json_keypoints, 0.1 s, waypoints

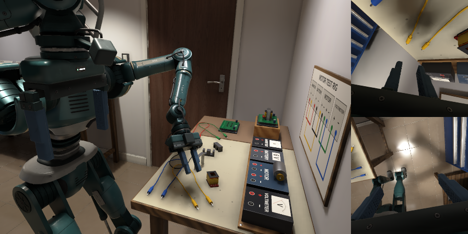R 375 -314 357, 0 0 -100, 0 -100 0, 110. L 472 46 104, 50 -52 -69, 68 73 -6, 30. Base. Camera 639 -561 500, -34 88 -32, 93 36 1
{"right": {"points": [375.2, -314.1, 476.9, 375.2, -249.1, 356.9, 375.2, -379.1, 356.8]}, "left": {"points": [412.0, 108.2, 187.5, 488.7, 64.3, 102.6, 455.0, 27.7, 105.8]}, "base": [0.0, 0.0, 0.000]}

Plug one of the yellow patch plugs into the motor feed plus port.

{"right": {"points": [375.0, -313.8, 476.9, 375.0, -248.7, 356.9, 374.9, -378.7, 356.9]}, "left": {"points": [413.6, 105.9, 172.8, 487.9, 58.2, 87.8, 451.0, 24.6, 89.1]}, "base": [0.0, -0.4, 0.000]}
